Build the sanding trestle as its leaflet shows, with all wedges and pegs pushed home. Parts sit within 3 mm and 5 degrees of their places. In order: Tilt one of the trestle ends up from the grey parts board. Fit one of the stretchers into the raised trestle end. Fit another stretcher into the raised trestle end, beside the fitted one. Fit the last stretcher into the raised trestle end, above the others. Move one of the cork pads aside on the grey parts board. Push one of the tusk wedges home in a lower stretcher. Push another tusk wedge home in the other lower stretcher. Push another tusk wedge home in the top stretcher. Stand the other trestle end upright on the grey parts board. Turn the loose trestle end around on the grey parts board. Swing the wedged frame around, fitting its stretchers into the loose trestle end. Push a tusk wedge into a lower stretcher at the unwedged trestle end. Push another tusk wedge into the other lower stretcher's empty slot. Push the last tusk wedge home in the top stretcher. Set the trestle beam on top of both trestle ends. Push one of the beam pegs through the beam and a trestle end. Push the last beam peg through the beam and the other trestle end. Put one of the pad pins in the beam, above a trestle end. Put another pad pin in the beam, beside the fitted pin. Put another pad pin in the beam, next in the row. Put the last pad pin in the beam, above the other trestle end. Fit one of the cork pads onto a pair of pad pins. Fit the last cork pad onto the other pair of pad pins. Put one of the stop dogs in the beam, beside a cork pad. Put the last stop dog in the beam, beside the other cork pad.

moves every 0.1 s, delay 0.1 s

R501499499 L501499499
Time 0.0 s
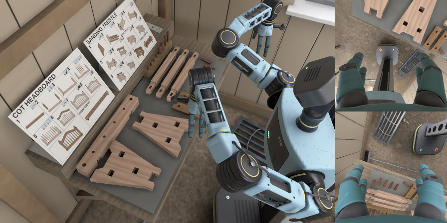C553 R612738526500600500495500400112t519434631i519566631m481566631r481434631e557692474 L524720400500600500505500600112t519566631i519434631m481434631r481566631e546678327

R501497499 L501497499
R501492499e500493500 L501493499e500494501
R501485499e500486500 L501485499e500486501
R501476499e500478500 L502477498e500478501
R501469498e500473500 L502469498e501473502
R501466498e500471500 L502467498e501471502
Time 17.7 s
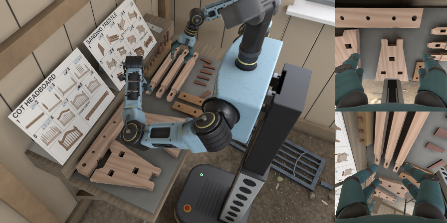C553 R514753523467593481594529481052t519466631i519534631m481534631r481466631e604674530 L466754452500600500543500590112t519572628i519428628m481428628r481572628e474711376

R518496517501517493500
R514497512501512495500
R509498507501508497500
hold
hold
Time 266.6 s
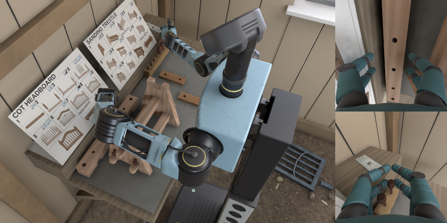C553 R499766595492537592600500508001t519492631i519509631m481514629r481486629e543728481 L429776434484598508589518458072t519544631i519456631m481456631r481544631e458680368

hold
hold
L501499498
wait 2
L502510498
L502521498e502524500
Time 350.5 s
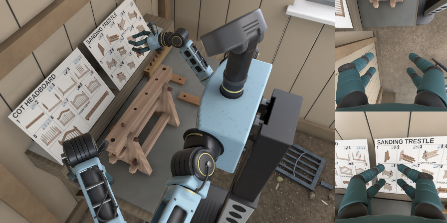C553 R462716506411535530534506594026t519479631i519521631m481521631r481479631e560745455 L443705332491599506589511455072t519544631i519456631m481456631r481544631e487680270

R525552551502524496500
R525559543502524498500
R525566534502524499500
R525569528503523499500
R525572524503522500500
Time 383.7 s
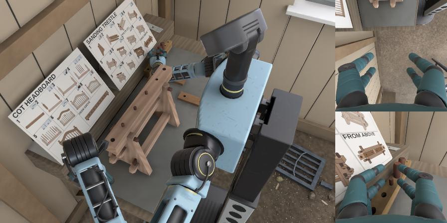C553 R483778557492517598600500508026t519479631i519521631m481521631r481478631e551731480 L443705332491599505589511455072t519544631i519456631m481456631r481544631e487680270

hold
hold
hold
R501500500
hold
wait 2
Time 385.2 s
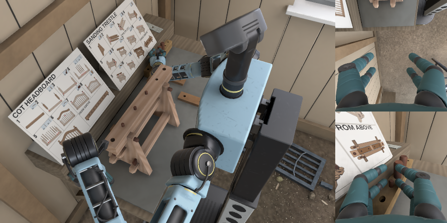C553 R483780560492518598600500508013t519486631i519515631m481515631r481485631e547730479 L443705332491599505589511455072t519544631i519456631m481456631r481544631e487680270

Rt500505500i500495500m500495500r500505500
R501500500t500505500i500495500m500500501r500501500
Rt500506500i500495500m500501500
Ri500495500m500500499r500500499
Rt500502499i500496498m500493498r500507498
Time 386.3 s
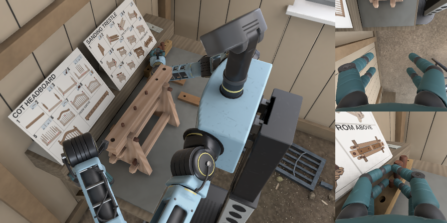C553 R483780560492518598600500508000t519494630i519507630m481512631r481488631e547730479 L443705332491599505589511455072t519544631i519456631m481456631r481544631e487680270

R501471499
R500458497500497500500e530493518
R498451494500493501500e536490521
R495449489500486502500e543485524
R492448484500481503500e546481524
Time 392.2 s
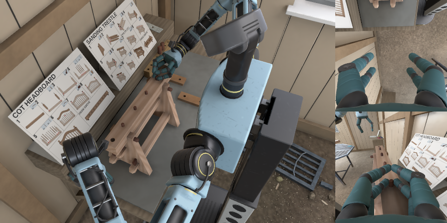C553 R487720459435520427425500566000t519494630i519507630m481512631r481488631e571650501 L443705332491599505589511455072t519544631i519456631m481456631r481544631e486680270

hold
hold
Rt500501499i500497499r500506498
Rt500493501i500506501m500502500r500497500
Rt500477502i500522502m500517501r500482501
Rt500469501i500532501m500527500r500473500
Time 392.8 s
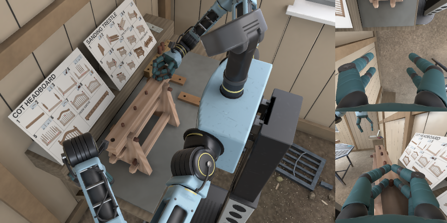C553 R487721459435520427425500566000t519492630i519508631m481513632r481488631e571651502 L443705332491599505589511455072t519544631i519456631m481456631r481544631e486680270

Rt500474499i500528499m500525499r500475499
hold
Rt500494499
Ri500503500
R503497502
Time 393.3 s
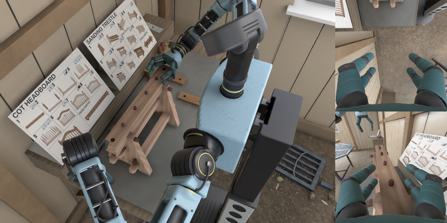C553 R487721459435520427425500566064t519460631i519540631m481540631r481460631e571651502 L443705332491599505589511455072t519544631i519456631m481456631r481544631e486680270

R513485514501501500500
R524473527502504499500e515463479
R531472537504510498500e521455471
R531479541507516497500
R529489542509521497500
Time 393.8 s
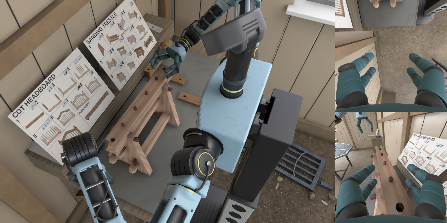C553 R492715466433523429428500569066t519459631i519541631m481541631r481459631e575642497 L443705332491599505589511455072t519544631i519456631m481456631r481544631e487680270

R526496541510524496500e533478472
R524501540510524495500e535486475
R522505540510524494500e536492478
R520511539509524492500e528494482
R517518538509524489500e519496487
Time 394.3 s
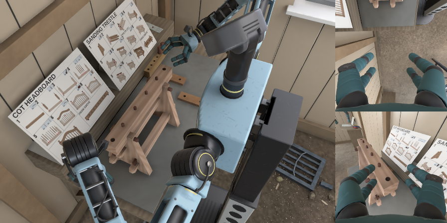C553 R501714482417534455450493587066t519459631i519541631m481541631r481459631e587633486 L443705332491599505589511455072t519544631i519456631m481456631r481544631e486680270

R513526536507523486500
R510532534505521483500
R506539533503520481500
R504543532502519480500
R502546531502519479500
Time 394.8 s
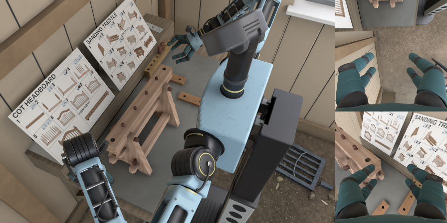C553 R506726498417554486478492597066t519459631i519541631m481541631r481459631e590634486 L443705332491599505589511455072t519544631i519456631m481456631r481544631e486680270

R501547530501519478500
R501547529501519478500
R500547529501518478500
R500547529501518478500
R500547530501518478500
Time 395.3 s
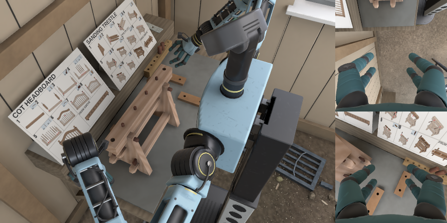C553 R506745510434575505500494600066t519459631i519541631m481541631r481459631e588645495 L443705332491599505589511455072t519544631i519456631m481456631r481544631e486680270

R499547530501518478500
R499546530501518479500
R498544529499518479500
R499541528498518479500
R501537524495518478500
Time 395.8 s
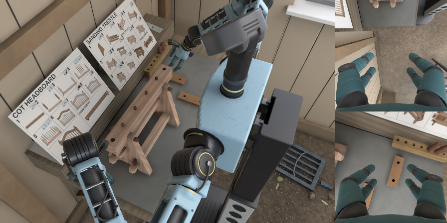C553 R505763522461590517520491597066t519459631i519541631m481541631r481459631e588671504 L443705332491599505589511455072t519544631i519456631m481456631r481544631e487680270

R503533519491517478500
R502527511487515479500
R499524505485513480500
R496527500486510483500
R496531499488508486500
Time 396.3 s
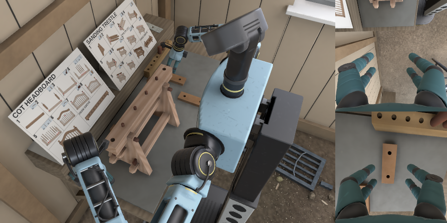C553 R506775529490599509538496592066t519459631i519541631m481541631r481459631e581706500 L443705332490599505589511455072t519544631i519456631m481456631r481544631e487680270

R497526498
R499516498496502495500
hold
hold
hold
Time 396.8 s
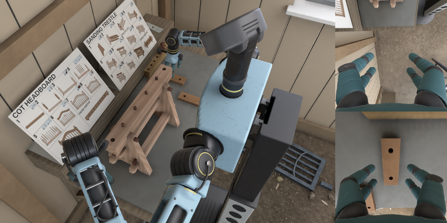C553 R505783528500600500542500591066t519459631i519541631m481541631r481459631e574712498 L443705332491599505589511455072t519544631i519456631m481456631r481544631e487680270

hold
hold
hold
R501509500
R500519500500501501500
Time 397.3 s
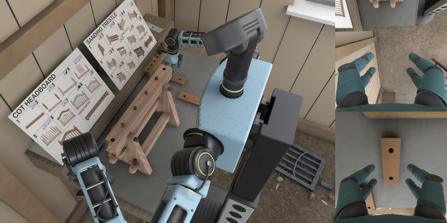C553 R505783528500600500542500591066t519459631i519541631m481541631r481459631e574712498 L443705332491599505589511455072t519544631i519456631m481456631r481544631e487680270

R500527499
R500528499
R500528499
R501526499
R501519500
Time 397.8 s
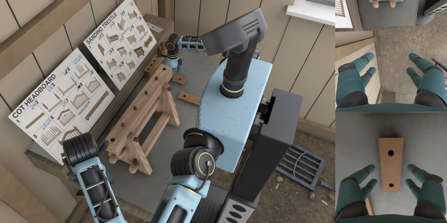C553 R505792528500600500543500590066t519459631i519541631m481541631r481459631e571716496 L443705332491599505589511455072t519544631i519456631m481456631r481544631e487680270

hold
hold
R501501499
hold
hold
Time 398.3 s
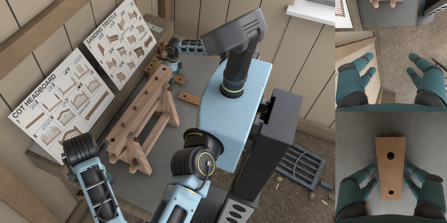C553 R505797528500600500543500590066t519459631i519541631m481541631r481459631e570718495 L443705332491599505589511455072t519544631i519456631m481456631r481544631e487680270

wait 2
Rt500505500i500495500m500495500r500505500
hold
Rt500505500m500495500r500505500
Rt500505500i500495500m500495500r500505500
Rt500505500i500495500m500495500r500505500
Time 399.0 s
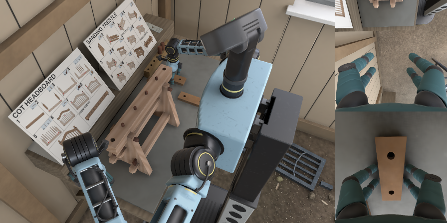C553 R505797528500600500543500590055t519465631i519536631m481536631r481464631e570718495 L443705332491599505589511455072t519544631i519456631m481456631r481544631e487680270

Rt500505500i500495500m500495500r500505500
Rt500505500i500495500m500495500r500505500
Rt500505500i500495500m500495500r500505500
Rt500501500i500499500m500499500r500501500
Rt500512497i500480495m500481495r500519495
Rt500524492i500462485m500463486r500536486
Rt500533486i500451474m500452475r500547475
R500489499i500452475r500546476
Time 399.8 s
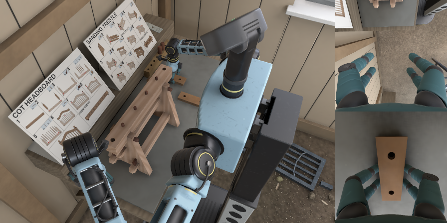C553 R505797528500600500543500590044t519471630i519531631m481531631r481470631e570718495 L443705332491599505589511455072t519544631i519456631m481456631r481544631e487680270

R500471499t500531487
R495453495500497501500
R486442489499493502500
R476439482498489502500
R467439476497485503500
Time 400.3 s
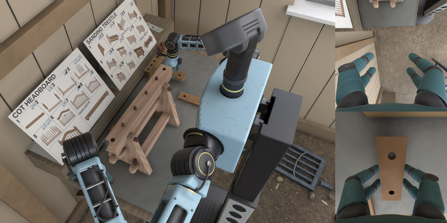C553 R503784527498600500540501592043t519472630i519531631m481530631r481471630e573713497 L443705332491599505589511455072t519544631i519456631m481456631r481544631e487680270

R462441472497483504500
R459441469497481505500
R458441469497481505500
R459441469497481505500
R459441469496481505500
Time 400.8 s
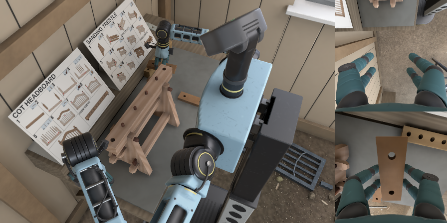C553 R489763517494600496520505598043t519472630i519531631m481530631r481471630e566711499 L443705332491599505589511455072t519544631i519456631m481456631r481544631e487680270

R459441468496481505500
R460442466497480505500
R463442463498480506500e462484500
R469443458499480508500e472476505
R477445453500480509500e481474507
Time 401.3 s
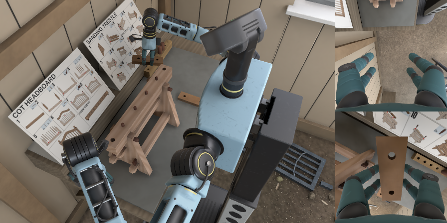C553 R473741504489599490494509599043t519472630i519531631m481530631r481471630e551708499 L443705332491599505589511455072t519544631i519456631m481456631r481544631e487680270

R485448447501480511500e490477507
R494451442501480513500e496479507
R500456437502480513500
R505460434502480513500
R506465430503480511500e488491499
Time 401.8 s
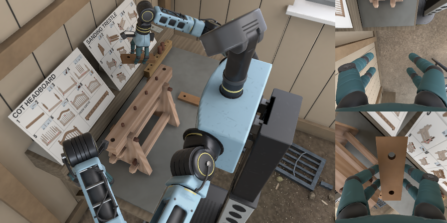C553 R466719481477597488464503593043t519472630i519531631m481530631r481471630e546699501 L443705332491599505589511455072t519544631i519456631m481456631r481544631e487680270

R505471428504479508500e480487497
R502478425505479504500e468480493
R499485423505478500500e459475488
R496492422506478495500e451469482
R493498422507478492500e444466473
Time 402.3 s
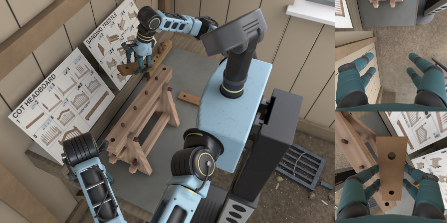C553 R466709453473595487439493579043t519472630i519531631m481530631r481471630e534692498 L443705332491599505589511455072t519544631i519456631m481456631r481544631e487680270

R492503422508478489500e441464464
R491505422509479488500e441460456
R491507422510479487500e443463446 Le499501501
R491509423510479487500e447464437
R492513434508482489500e459472442
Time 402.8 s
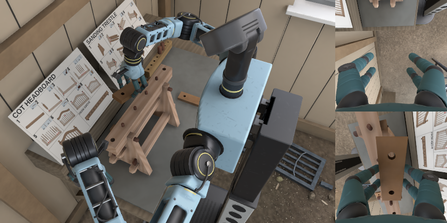C553 R463710423491599494418496558043t519472630i519531631m481530631r481471630e511677481 L443705332490599505589511455072t519544631i519456631m481456631r481544631e486680270

R495521455505488493500
R498523476
R501518491
R502511498
hold
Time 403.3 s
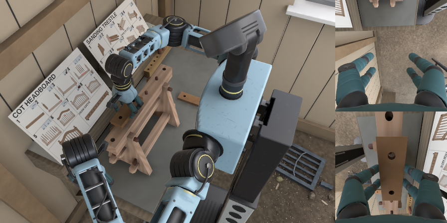C553 R461717409500600500411500546043t519472630i519531631m481530631r481471630e505674471 L443705331491599505589511455072t519544631i519456631m481456631r481544631e486680270

hold
R501500499
hold
hold
hold
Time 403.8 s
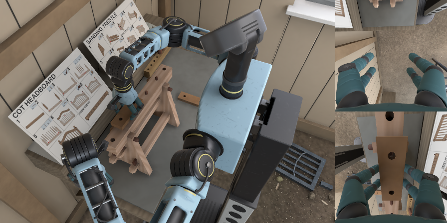C553 R461718408500600500411500546043t519472630i519531631m481530631r481471630e505675471 L443705331491599506589511455072t519544631i519456631m481456631r481544631e486681270

hold
hold
hold
R502499501
hold
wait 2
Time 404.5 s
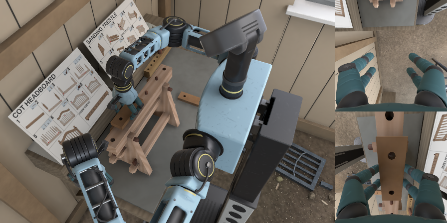C553 R461718409500600499411500546043t519472630i519531631m481530631r481471630e505675471 L443705332491599505589511455072t519544631i519456631m481456631r481544631e486680270

hold
R502500500
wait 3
R502499501500499500500
R503501500
R504503500501498501500
R504505500t500530488i500452474
R504505500501498501500
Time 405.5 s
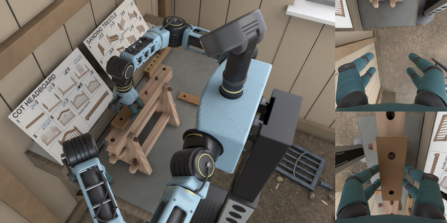C553 R461719409500600500411500545043t519472630i519531631m481530631r481471630e505675471 L443705332491599505589511455072t519544631i519456631m481456631r481544631e486680270

R503506501
R502506501
R502507501
R501506500
R502506500
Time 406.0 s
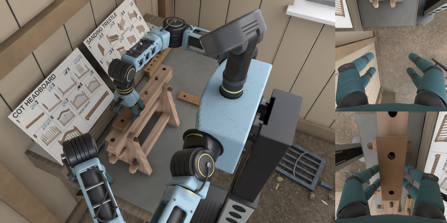C553 R462721409499600501410499544043t519472630i519531631m481530631r481471630e505676471 L443705331491599505589511455072t519544631i519456631m481456631r481544631e486680270

R502506500
R502507500
R501507501
R502507501
R502506501
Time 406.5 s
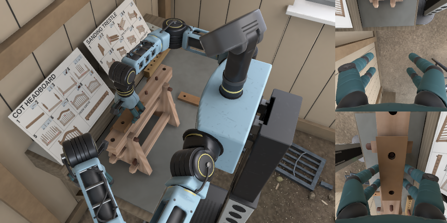C553 R462724408499600501410499544043t519472630i519531631m481530631r481471630e505678471 L443705332491599505589511455072t519544631i519456631m481456631r481544631e486680270

hold
hold
R501499501
hold
hold
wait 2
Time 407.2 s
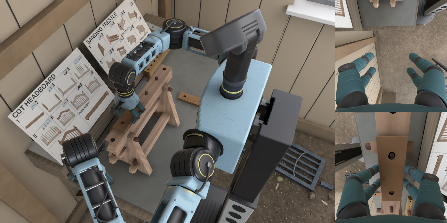C553 R462724409499600501410499544043t519472630i519531631m481530631r481471630e505678471 L443705331491599505589511455072t519544631i519456631m481456631r481544631e486680270

R502500500
Rt500520494i500466487m500466487r500532488
Rt500505499i500491498m500491498r500508498
Rt500498500i500502500m500501500r500498500
Rt500497500i500503500m500503500r500497500
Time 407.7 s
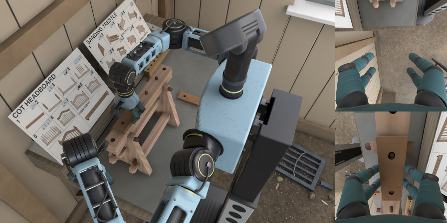C553 R462724409499600501410499544045t519471630i519532631m481532631r481470630e505678471 L443705332491599505589511455072t519544631i519456631m481456631r481544631e486680270

Rt500494500i500506500m500506500r500493500
Rt500489500i500510500m500510500r500489500
Rt500491501i500507500m500508500
Rm500504500r500495501
Ri500501500
